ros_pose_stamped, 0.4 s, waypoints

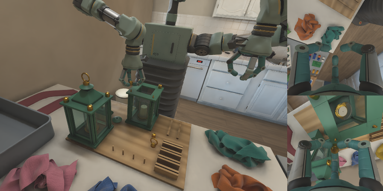R 421 -58 239, 0 0 -100, 79 61 0, 15, tips 0 -16 131, 13 7 132, -15 7 132. L 369 371 361, -1 0 -100, -56 -83 0, 29, tips 0 23 133, 19 -11 133, -20 -11 133. Base. Camera 963 186 530, -83 -27 -50, -36 93 9
right_pose: {position: {x: 0.4215, y: -0.0576, z: 0.2393}, orientation: {x: -0.439, y: -0.898, z: -0.002, w: 0.000}}
right_gripper: {position: 0.0152}
right_thumb: {thumb_x: 0.0000, thumb_y: -0.0160, thumb_z: 0.1315}
right_index: {index_x: 0.0128, index_y: 0.0068, index_z: 0.1316}
right_middle: {middle_x: -0.0146, middle_y: 0.0072, middle_z: 0.1319}
left_pose: {position: {x: 0.3690, y: 0.3705, z: 0.3606}, orientation: {x: 0.956, y: -0.295, z: -0.002, w: 0.001}}
left_gripper: {position: 0.0291}
left_thumb: {thumb_x: 0.0000, thumb_y: 0.0228, thumb_z: 0.1329}
left_index: {index_x: 0.0194, index_y: -0.0111, index_z: 0.1326}
left_middle: {middle_x: -0.0196, middle_y: -0.0110, middle_z: 0.1328}
base: {forward: 0.0000, left: 0.0000, turn_left: 0.000}

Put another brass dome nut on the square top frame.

right_pose: {position: {x: 0.4198, y: -0.0545, z: 0.2203}, orientation: {x: -0.439, y: -0.898, z: 0.003, w: 0.000}}
right_gripper: {position: 0.0001}
right_thumb: {thumb_x: 0.0000, thumb_y: -0.0129, thumb_z: 0.1294}
right_index: {index_x: 0.0073, index_y: 0.0048, index_z: 0.1288}
right_middle: {middle_x: -0.0069, middle_y: 0.0030, middle_z: 0.1270}
left_pose: {position: {x: 0.3689, y: 0.3707, z: 0.3606}, orientation: {x: 0.956, y: -0.294, z: -0.002, w: 0.001}}
left_gripper: {position: 0.0288}
left_thumb: {thumb_x: 0.0000, thumb_y: 0.0227, thumb_z: 0.1329}
left_index: {index_x: 0.0195, index_y: -0.0111, index_z: 0.1325}
left_middle: {middle_x: -0.0198, middle_y: -0.0112, middle_z: 0.1330}
base: {forward: 0.0000, left: 0.0001, turn_left: 0.000}
